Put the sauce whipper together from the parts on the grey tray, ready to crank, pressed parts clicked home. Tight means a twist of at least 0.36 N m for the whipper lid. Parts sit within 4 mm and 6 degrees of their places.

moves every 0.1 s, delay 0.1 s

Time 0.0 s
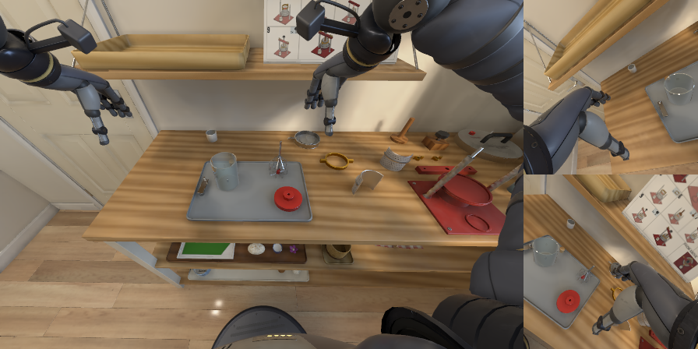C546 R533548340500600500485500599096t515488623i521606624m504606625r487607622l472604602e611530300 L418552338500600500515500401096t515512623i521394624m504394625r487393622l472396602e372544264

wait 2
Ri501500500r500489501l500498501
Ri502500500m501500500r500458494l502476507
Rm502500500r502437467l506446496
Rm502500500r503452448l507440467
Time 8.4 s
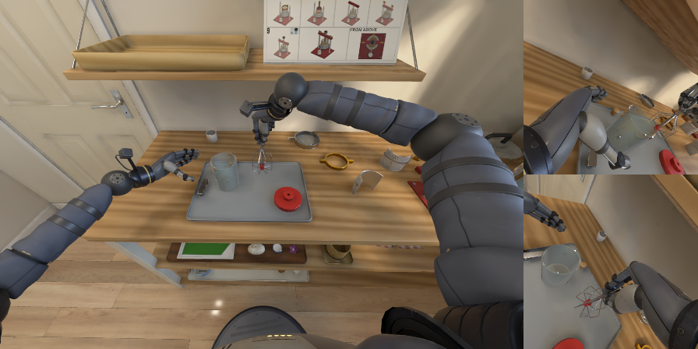C546 R501585369500600500452500588000t515539624i524551625m506554626r490541562l479539556e588547318 L442607363593534514515500401096t515522617i521385618m504383620r487383615l471387596e378592255

R481468475
R478473482
R473480490
R470486498
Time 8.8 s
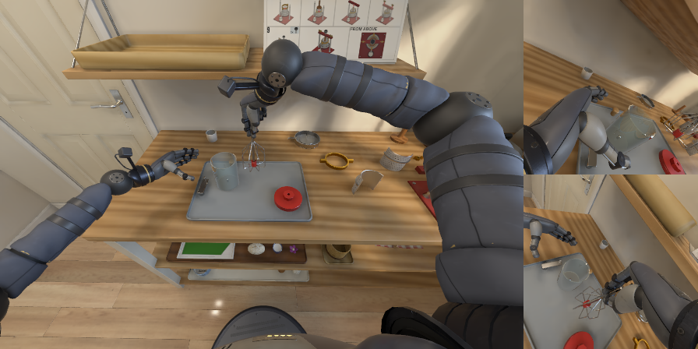C546 R493570359500600500452500588000t515539624i524551625m506554626r490541562l479539556e582539319 L442606363593534514515500401096t515522617i521385618m504383620r487383615l471387596e378591255

R467494504
R466499509
R469504512
R473507513
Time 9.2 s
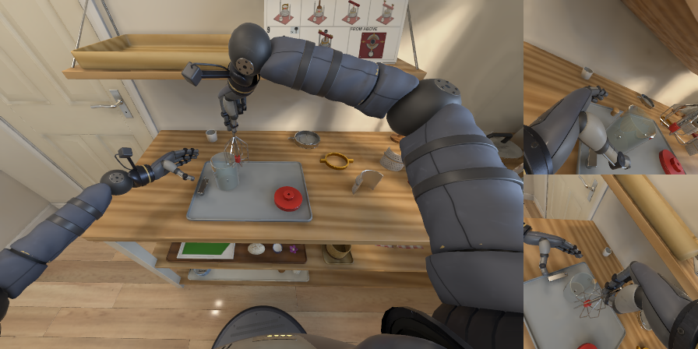C546 R479566360500600500452501588000t515539624i524551625m506554626r490541562l479539556e568535322 L442607363593534514515500401096t515522617i521385618m504383620r487383615l471387596e378591255

R479508512
R484507510
R489505506
R494504504
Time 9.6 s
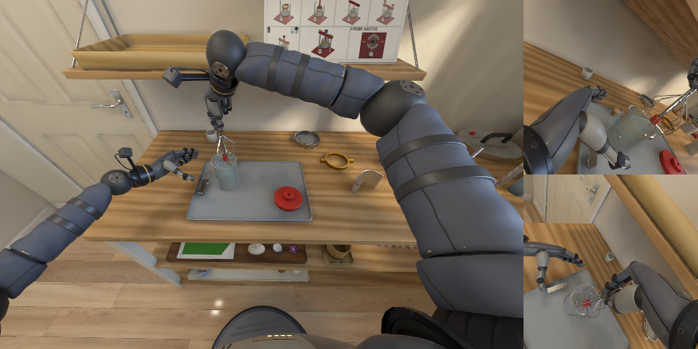C546 R468570365500600499452501588000t515539624i524551625m506554626r490541562l479539556e557537323 L442607363593534514515500401096t515522617i521385618m504383620r487383615l471387596e378591255

R497502502
hold
hold
R500499501
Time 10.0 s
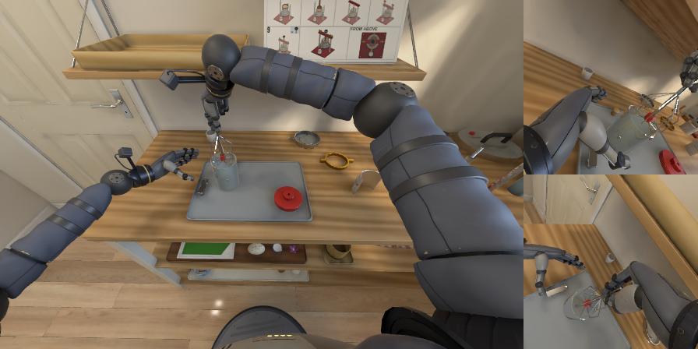C546 R467571366500600500452500588000t515539624i524551625m506554626r490541562l479539556e556537323 L442607363593534514515500401096t515522617i521385618m504383620r487383615l471387596e378591255

R499499503
R499500504
R499500504
hold
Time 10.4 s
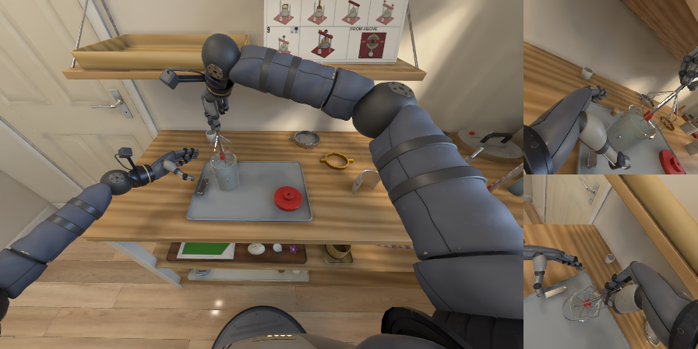C546 R467571368500600500452500588000t515539624i524551625m506554626r490541562l479539556e555537323 L442607363593534514515500401096t515522617i521385618m504383620r487383615l471387596e378592255

hold
hold
hold
hold
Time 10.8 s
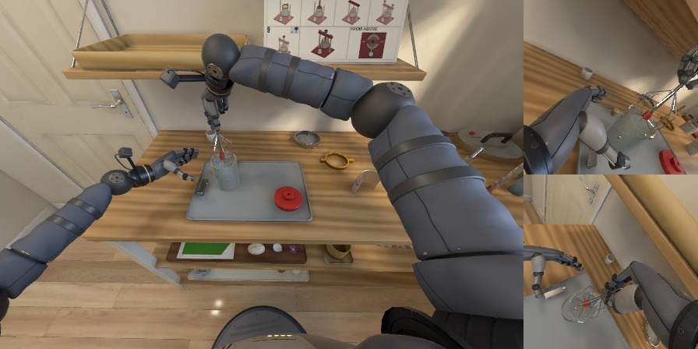C546 R466571368500600500452500588000t515539624i524551625m506554626r490541562l479539556e555537323 L442607363593534514515500401096t515522617i521385618m504383620r487383615l471387596e378592255

hold
hold
hold
hold
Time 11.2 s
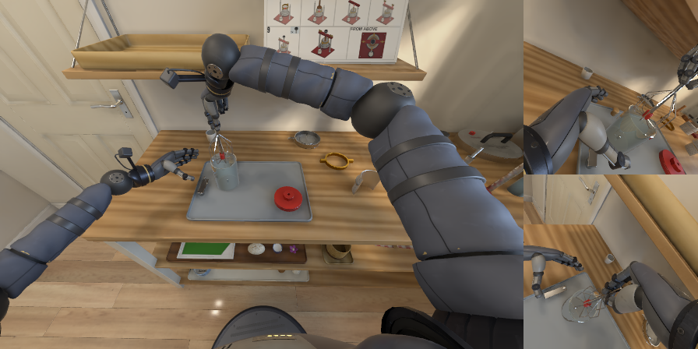C546 R467571368500600500452500588000t515539624i524551625m506554626r490541562l479539556e555537323 L442607363593534514515500401096t515522617i521385618m504383620r487383615l471387596e378592255

R500503500
R500507500
R500510500t501503499m500497498
R500511500
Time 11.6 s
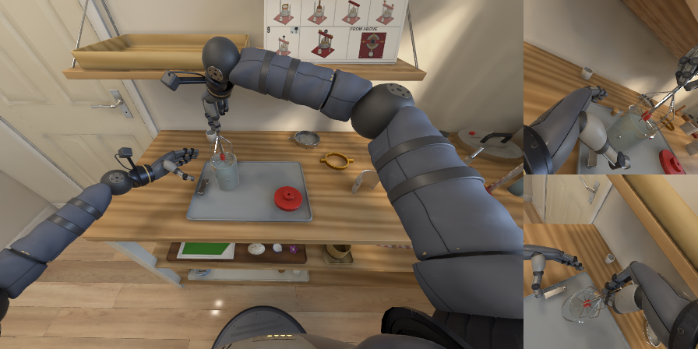C546 R466572368500600500452500588000t515539624i524551625m506554626r490541562l479539556e555538323 L442607363593534514515500401096t515522617i521385618m504383620r487383615l471387596e378592255

R500512499
R500512499
R500507500
hold
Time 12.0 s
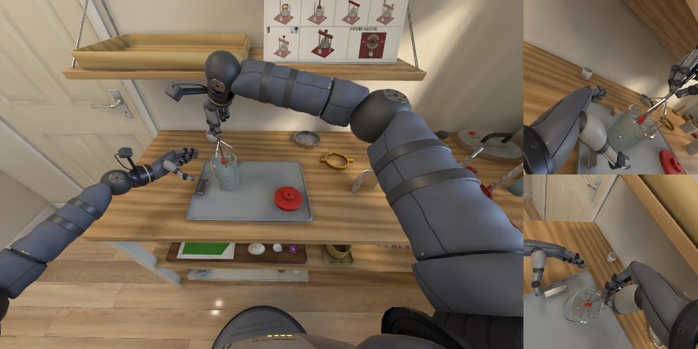C546 R466578368500600500452500588000t516539624i524551625m506553625r490541562l479539556e555541324 L442607363593534514515500401096t515522617i521385618m504383620r487383615l471387596e378592255

hold
hold
R500500499
R500501499
R500508499
